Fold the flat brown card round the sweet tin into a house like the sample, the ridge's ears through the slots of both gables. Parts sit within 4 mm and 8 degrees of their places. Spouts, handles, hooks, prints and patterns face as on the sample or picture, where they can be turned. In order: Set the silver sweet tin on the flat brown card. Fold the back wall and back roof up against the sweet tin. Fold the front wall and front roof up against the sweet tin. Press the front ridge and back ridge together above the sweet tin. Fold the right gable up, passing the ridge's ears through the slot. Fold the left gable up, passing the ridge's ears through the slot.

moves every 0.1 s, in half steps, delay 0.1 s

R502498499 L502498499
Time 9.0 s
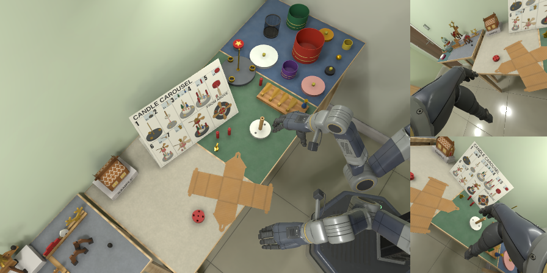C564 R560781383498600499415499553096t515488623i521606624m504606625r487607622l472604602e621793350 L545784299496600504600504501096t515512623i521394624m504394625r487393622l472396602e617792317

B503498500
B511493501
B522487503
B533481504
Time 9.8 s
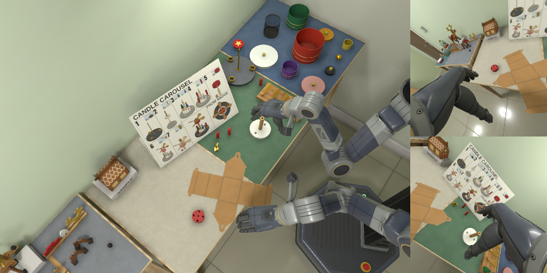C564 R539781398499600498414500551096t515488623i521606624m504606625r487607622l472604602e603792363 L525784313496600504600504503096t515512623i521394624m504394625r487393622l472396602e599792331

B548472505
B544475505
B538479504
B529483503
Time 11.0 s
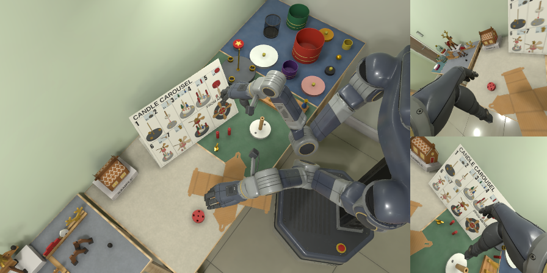C564 R513781415499600499413500549096t515488623i521606624m504606625r487607622l472604602e575793384 L501784330496600504600504505096t515512623i521394624m504394625r487393622l472396602e573792351

hold
R504498499
hold
E499500
E484500
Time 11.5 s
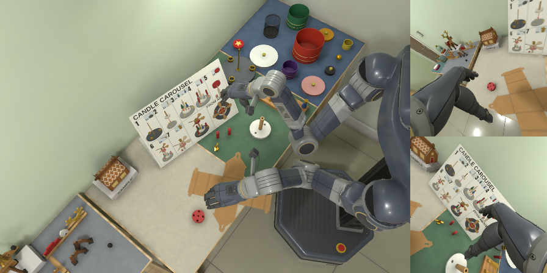C564 R514780416499600498413500550096t515488623i521606624m504606625r487607622l472604602e575793384 L502784330496600504600504505096t515512623i521394624m504394625r487393622l472396602e572792352

E456500
E422500
E395500
E383500
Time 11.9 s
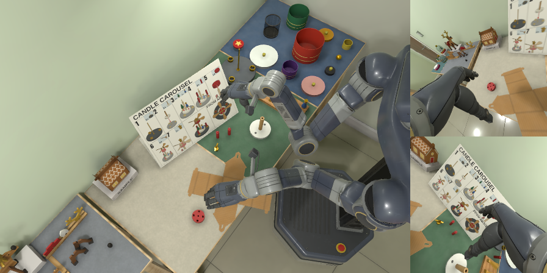C564 R513781416499600498413500550096t515488623i521606624m504606625r487607622l472604602e575793384 L501784330496600504600504505096t515512623i521394624m504394625r487393622l472396602e572792352

E388500
E411500
E445500
hold
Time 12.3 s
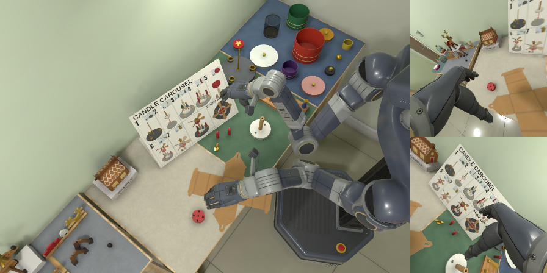C564 R513781416499600498413500550096t515488623i521606624m504606625r487607622l472604602e575793384 L501784330496600504600504505096t515512623i521394624m504394625r487393622l472396602e572792352

hold
hold
hold
hold
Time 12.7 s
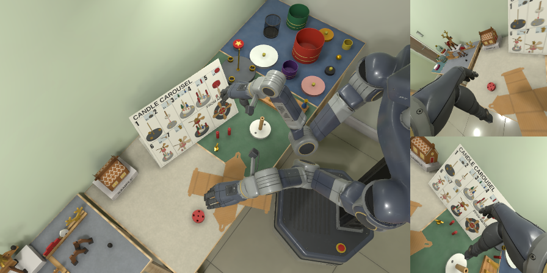C564 R513781416499600498413500550096t515488623i521606624m504606625r487607622l472604602e575793384 L501784330496600504600504505096t515512623i521394624m504394625r487393622l472396602e572792352

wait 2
R500496500
R496492502500502504500
R492488509499502506500e493498512
R487482513497504508500e487498520
R481474516497506512500e484496523
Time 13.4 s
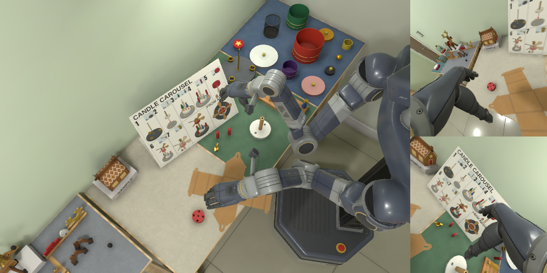C564 R512779416496600498414498550096t515488623i521606624m504606625r487607622l472604602e574792385 L501784330496600504600504505096t515512623i521394624m504394625r487393622l472396602e572791352

R477468519497506517500e480496528
R474462524497506520500e479494534
R472456530497508520500e478492540
R472450534496508521500e475490548
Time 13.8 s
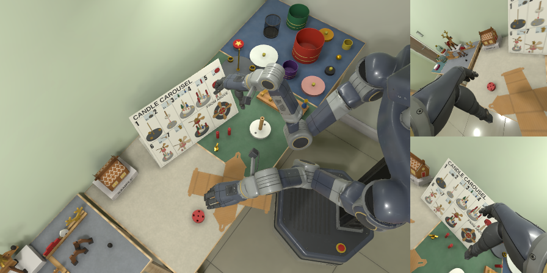C564 R506772421485599496417489554096t515488623i521606624m504606625r487607622l472604602e570791391 L501784330496600504600504505096t515512623i521394624m504394625r487393622l472396602e572792352

R470446538496508526500e477492556
R470444540496508526500e478490562
R473442544496508526500e481488568
R477440549496510526500e485488573
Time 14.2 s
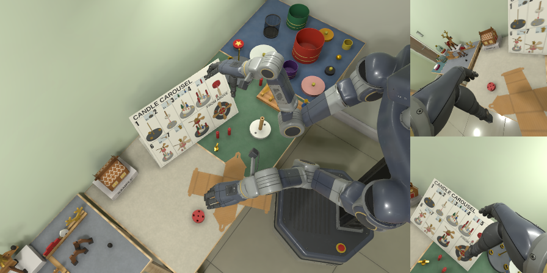C564 R498761429467594495424477560096t515488623i521606624m504606625r487607622l472604602e565789404 L501784330496600504600504505096t515512623i521394624m504394625r487393622l472396602e572792352

R480440551496510526500e490486581
R483442553497508524500e496486587
R488446554498506522500e504484589
R491452556497506520500e511484592
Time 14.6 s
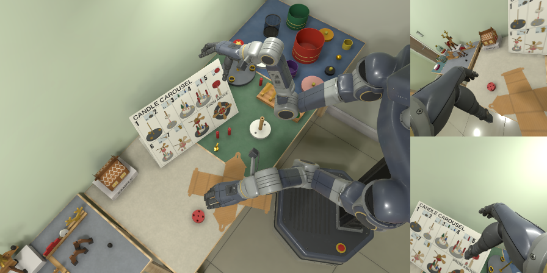C564 R492747441450586496434465566096t515488623i521606624m504606625r487607622l472604602e562785421 L502784330496600504600504505096t515512623i521394624m504394625r487393622l472396602e572792352

R495460558497508517500e519482594
R501468559496508514500e530482596
R504476561494508513500e538482594
R508488564494508510500e547482591
